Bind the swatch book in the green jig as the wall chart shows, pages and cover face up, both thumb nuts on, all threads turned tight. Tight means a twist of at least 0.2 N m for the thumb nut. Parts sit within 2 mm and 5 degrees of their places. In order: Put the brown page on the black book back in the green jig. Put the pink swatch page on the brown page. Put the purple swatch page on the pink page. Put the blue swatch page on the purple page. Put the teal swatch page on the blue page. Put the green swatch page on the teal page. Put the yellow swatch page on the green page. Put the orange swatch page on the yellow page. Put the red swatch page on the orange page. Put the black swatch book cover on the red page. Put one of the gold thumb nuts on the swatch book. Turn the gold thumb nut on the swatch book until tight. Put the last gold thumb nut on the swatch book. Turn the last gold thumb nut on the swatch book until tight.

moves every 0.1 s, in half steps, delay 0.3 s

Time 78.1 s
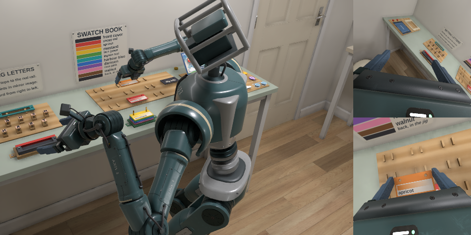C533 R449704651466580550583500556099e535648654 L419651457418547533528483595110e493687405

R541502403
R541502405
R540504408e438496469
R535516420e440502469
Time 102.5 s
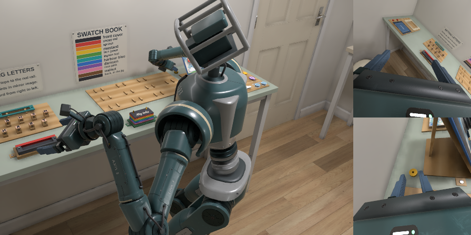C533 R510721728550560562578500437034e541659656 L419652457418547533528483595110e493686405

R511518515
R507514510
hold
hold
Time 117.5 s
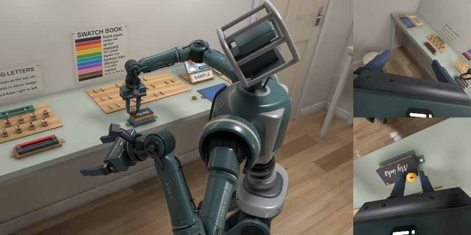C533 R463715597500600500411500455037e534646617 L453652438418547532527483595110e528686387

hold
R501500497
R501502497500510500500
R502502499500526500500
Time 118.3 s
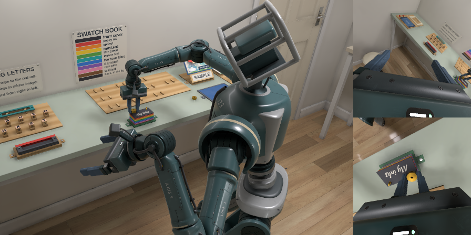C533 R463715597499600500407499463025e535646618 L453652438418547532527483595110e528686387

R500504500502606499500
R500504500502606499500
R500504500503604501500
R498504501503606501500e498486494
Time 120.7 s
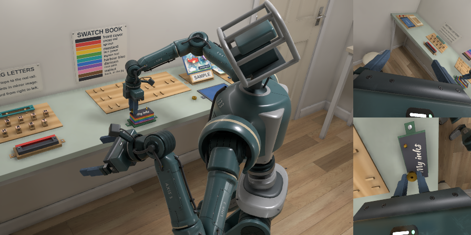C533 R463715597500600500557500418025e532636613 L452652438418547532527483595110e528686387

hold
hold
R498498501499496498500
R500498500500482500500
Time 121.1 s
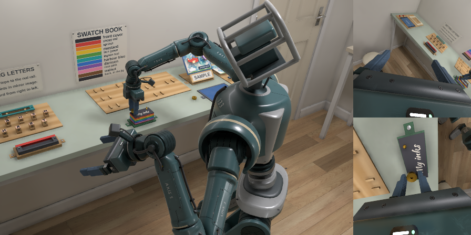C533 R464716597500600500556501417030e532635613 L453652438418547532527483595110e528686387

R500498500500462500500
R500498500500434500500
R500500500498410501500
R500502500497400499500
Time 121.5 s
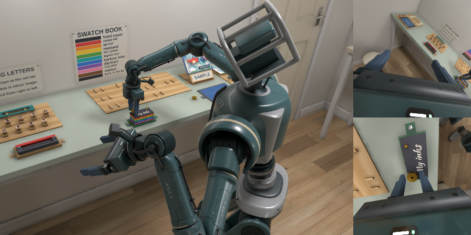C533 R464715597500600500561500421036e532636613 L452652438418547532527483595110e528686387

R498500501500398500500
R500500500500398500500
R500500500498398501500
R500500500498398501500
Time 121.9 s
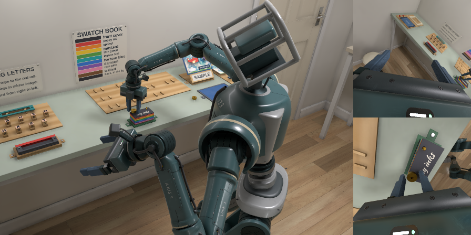C533 R464715597500600500593500463036e533638615 L453652438418547532527483595110e528686387

R501500502500398500500
R500500500499398498500
R500500500497398499500
R499502498498398501500
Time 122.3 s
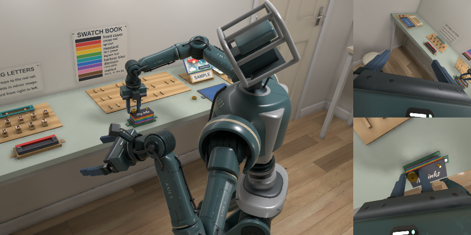C533 R464715597500600500588500548036e534641616 L453652438418547532527483595110e528686387

R500500500498398501500e500500500
R500500500500398500500
R498498501500398500500
R500500500498398501500
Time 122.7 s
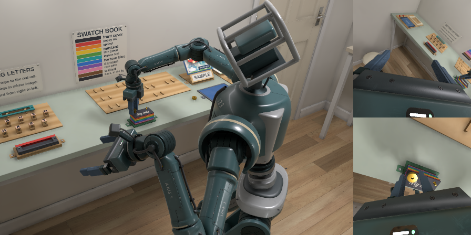C533 R464715597500600500528500596036e534644617 L453652438418547532527483595110e528686387

R500500500498398501500
R500502500499398498500
R500500500499398498500
R500500500498398501500
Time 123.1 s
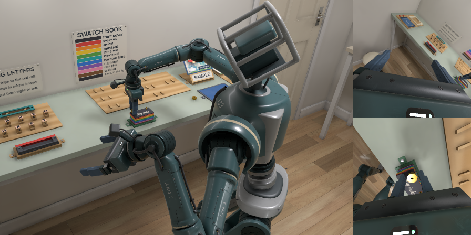C533 R463715597500600500452500588036e534645617 L452652438418547532527483595110e528686387

R500500500498398501500
R500500500500398500500
R500500500500398500500e500498500
R500500500499398498500
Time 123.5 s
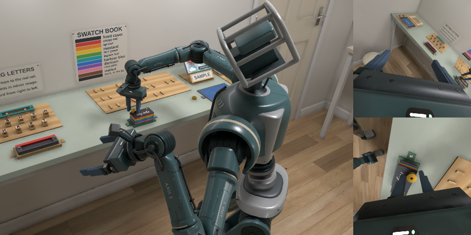C533 R463715597500600500404500529036e534647618 L452652438418547532527483595110e527686387

R500500500497398499500
R500500500497398499500
R500500500500408500500
R500500500500444500500
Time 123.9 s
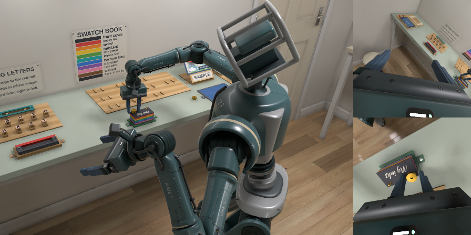C533 R464715597500600500412500453036e534647618 L453652438418547532527483595110e528686387

hold
hold
R500500500500500500476
hold
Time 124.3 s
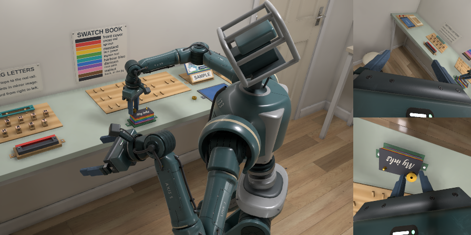C533 R464715597500600500457500410036e535649618 L453652438418547532527483595110e528686387

hold
hold
R500500500500504500500
R500502500500518500500
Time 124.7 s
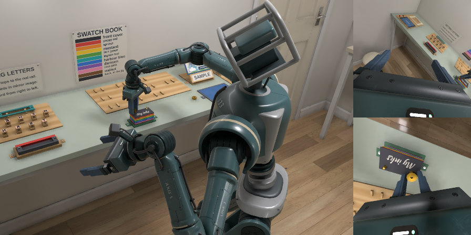C533 R464715597500600500458500409029e535649618 L453652438418547532527483595110e528686387

R500504500500538500500
R500504500500566500500
R500504500502592499500e501490497
R499504498502602499500
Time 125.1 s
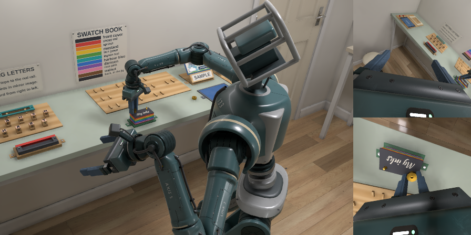C533 R463715597500600500452500412023e535649618 L453652438418547532527483595110e528686387

R499504498503604501500
R499504498503604501500
R500504500500604500500
R500504500500604500500
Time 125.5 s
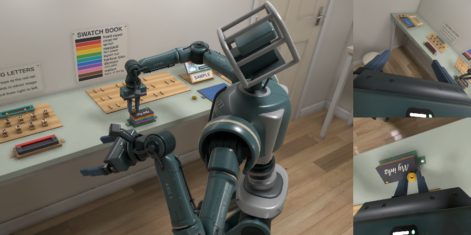C533 R464715597500600500410500457023e534647618 L453652438418547532527483595110e527686387

R500504500502604499500
R499504498502604499500e496488495
R500504500503604501500
R500504500503604501500
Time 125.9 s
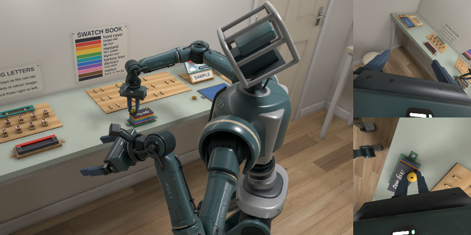C533 R464715597500600500406500534023e534647618 L453652438418547532527483595110e527686387

R498504501502604499500
R498504501502604499500
R498504501503604501500
R499504503503604501500e499488496
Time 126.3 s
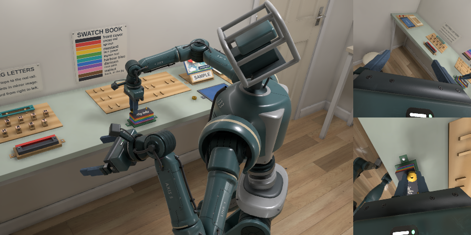C533 R464715597500600500449500586023e534645617 L453652438418547532527483595110e528686387

R499504503503604501500
R499504503502604499500
R500504500502604499500
R501504502502604499500
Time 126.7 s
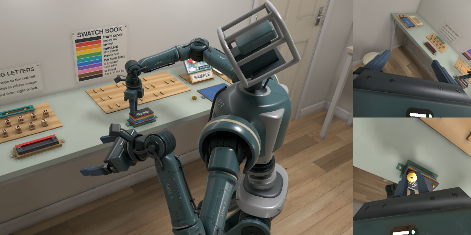C533 R464715596500600500535500594023e534643617 L453652438418547532527483595110e528686387

R501504502502602499500e496488493
R501504502502604499500
R501504502501604497500
R501504502501604497500
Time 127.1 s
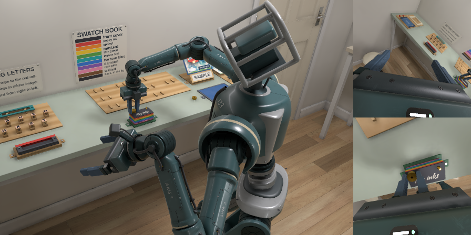C533 R463715596499600499591501541023e534641616 L453652438418547532527483595110e528686387

R503504501503604497500
R503504501503602497500
R503504501502592499500e495486491
R503504501500556500500
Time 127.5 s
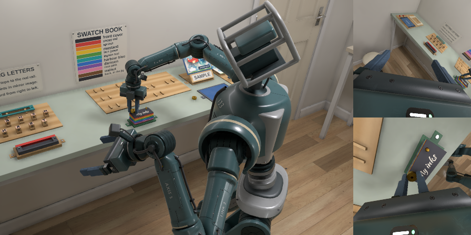C533 R463715596499600499593501464023e533639615 L453652438418547532527483595110e527686387

R503504501499518498500
hold
hold
R502502499500500500513
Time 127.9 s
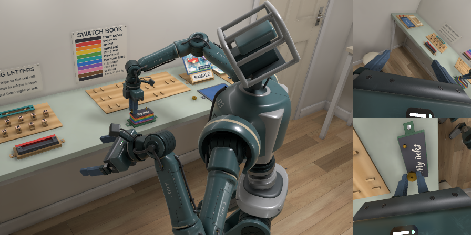C533 R463715597499600500554500416023e533636614 L453652438418547532527483595110e528686387

hold
hold
hold
R500500500500496500500
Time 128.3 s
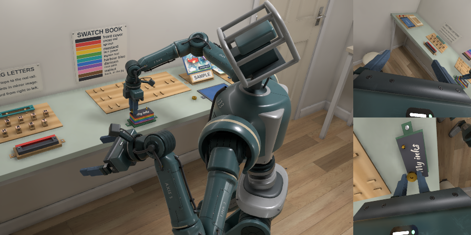C533 R464716597500600500553500415030e533636614 L453652438418547532527483595110e528686387

R500500500500482500500
R500498500499462498500
R500498500499432498500
R500500500500408500500
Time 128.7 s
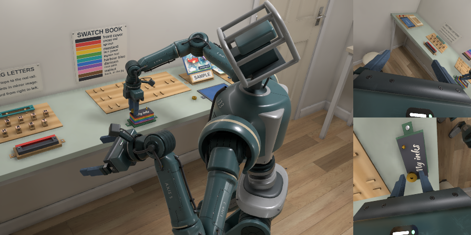C533 R464716597500600500554500416036e533636614 L453652438418547532527483595110e528686387

R500500500498398501500
R500500500498394501500
R500500500498396501500
R500500500500396500500
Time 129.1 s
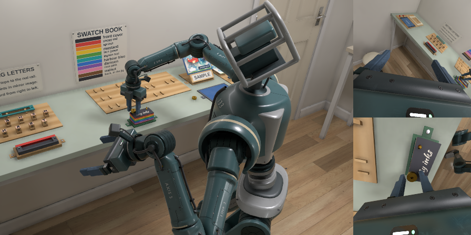C533 R464715597500600500591500459036e533638614 L453652438418547532527483595110e528686387

R500500500500394500500e501506502
R500500500497394499500
R498500501497396499500
R498500501500396500500
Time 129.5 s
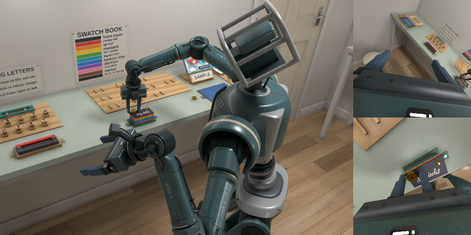C533 R464716597500600500593500537036e534641616 L453652438418547532527483595110e528686387

R500500500500396500500
R502500499498396501500
R500500500498394501500e503502503
R500500500498394501500
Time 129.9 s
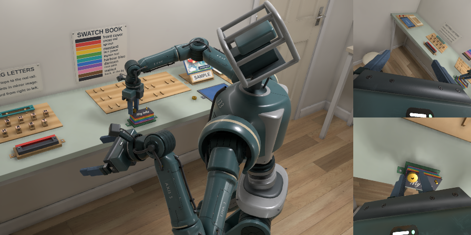C533 R463715597500600500537500593036e534643616 L453652438418547532527483595110e527686387

R500500500498396501500
R500502500499396498500
R500502500499396498500
R500500500498396501500
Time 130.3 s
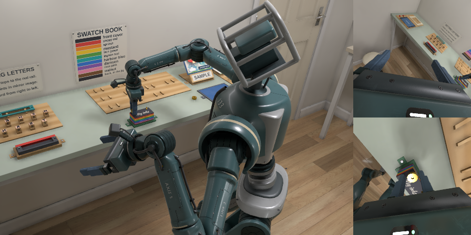C533 R464715597500600500459500591036e534644617 L453652438418547532527483595110e527686387

R501500502498396501500
R500500500500396500500
R499500498500396500500e497500499
R500498500499394498500
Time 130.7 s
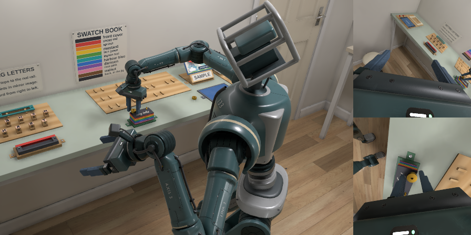C533 R464716597500600500406500534036e534647618 L453652438418547532527483595110e528686387

R498498501497394499500
R500500500497396499500
R500502500500396500500
R500500500500394500500
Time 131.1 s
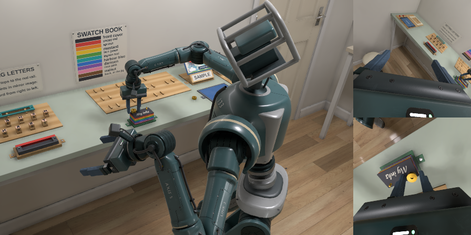C533 R464715597500600500410500456036e534647618 L453652438418547532527483595110e528686387

R500500500498396501500
R500500500497406499500
R500500500499444498500
R500500500500482500500
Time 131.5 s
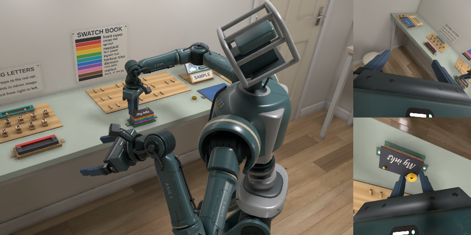C533 R463715597500600500469500405036e535649618 L453652438418547532527483595110e528686387

hold
R500500500500500500476
hold
hold
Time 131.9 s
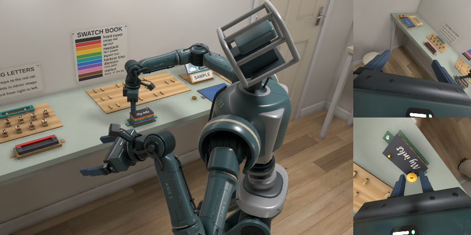C533 R464715597500600500504500400036e535650618 L452652438418547532527483595110e528686387

hold
hold
hold
R500502500500504500500
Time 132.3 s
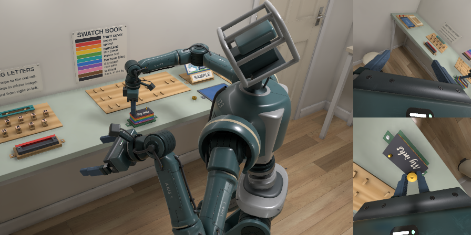C533 R463715597500600500504500400025e535650618 L453652438418547532527483595110e528686387

R500502500500518500500e499490498
R500504500500536500500
R500504500503566501500
R500504500503594501500
R500504500500604500500
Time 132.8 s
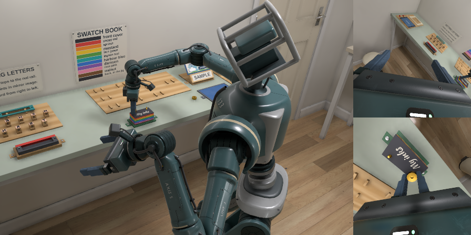C533 R463715597500600500498500400024e535649618 L453652438418547532527483595110e528686387

R500504500502604499500
R500504500502606499500
R500504500502606499500
R499504498503606501500e499492498
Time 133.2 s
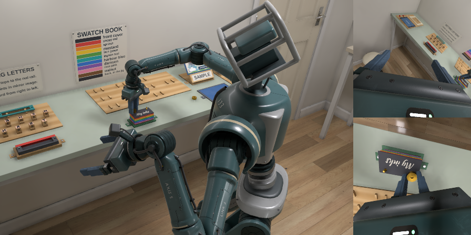C533 R463715597500600500439500421024e535649618 L453652438418547532527483595110e527686387

R499504498503606501500
R499504498500604500500
R499504498500604500500
R499504498502606499500e499490496
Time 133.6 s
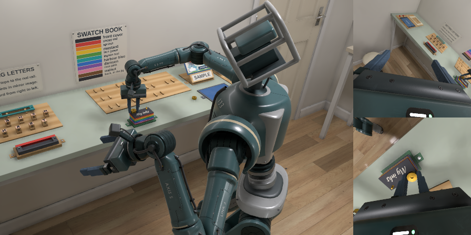C533 R464715597500600500401500489024e534647618 L453652438418547532527483595110e528686387

R500504500502606499500
R500504500500606500500
R500504500501604502500
R500504500502606499500
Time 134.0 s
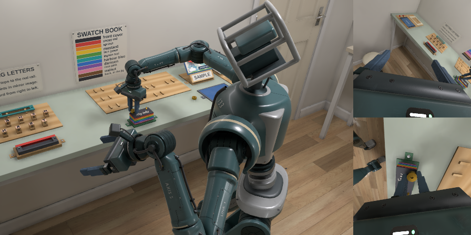C533 R464715597500600500423500563024e534646617 L453652438418547532527483595110e528686387

R498504501502606499500e496488493
R498504501502606499500
R498504501502606499500
R500504500502604499500
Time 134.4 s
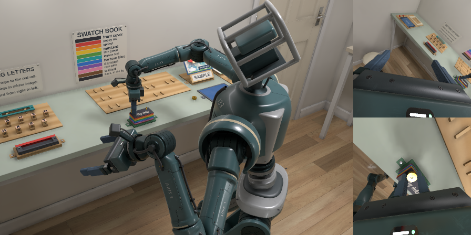C533 R464716597500600500492500600024e534645617 L453652438418547532527483595110e528686387

R501504502503606501500
R501504502502606499500
R501504502502606499500
R501504502504604499500e495486491
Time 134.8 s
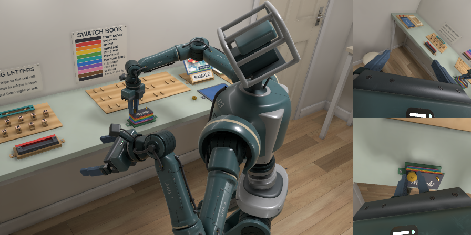C533 R464716596500600499566500575024e534643616 L453652438418547532527483595110e528686387

R501504502501606497500
R501504502501606497500
R503504501501606497500
R503504501502606499500
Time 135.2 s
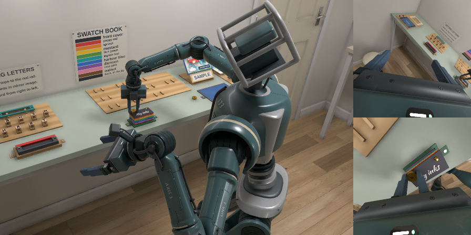C533 R463716596499600500600501505024e534640616 L453652438418547532527483595110e528686387

R503504501502594499500e495486491
R503504501501556497500
hold
hold
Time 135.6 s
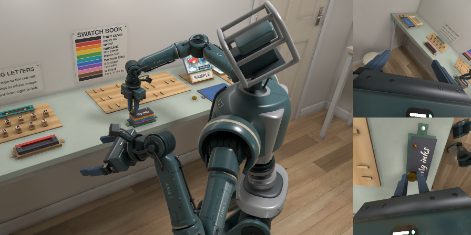C533 R463716597499600500573501431024e533638614 L453652438418547532527483595110e527686387

R502504499500500500511
hold
hold
hold
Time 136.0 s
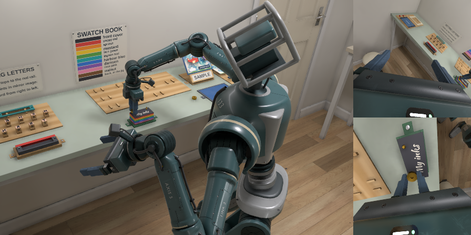C533 R463716597500600500554500416024e532637613 L453652438418547532527483595110e527686387

hold
R500498500500490500500
R500498500500476500500
R500498500499448498500
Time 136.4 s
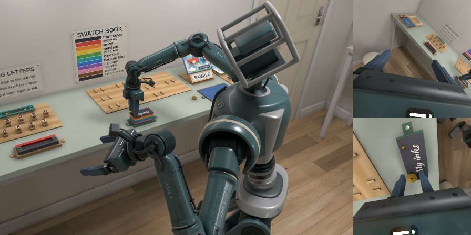C533 R464716597500600500553500416035e533637614 L453652438418547532527483595110e527686387

R500500500497418499500
R500500500498402501500
R500500500498396501500
R500500500500396500500
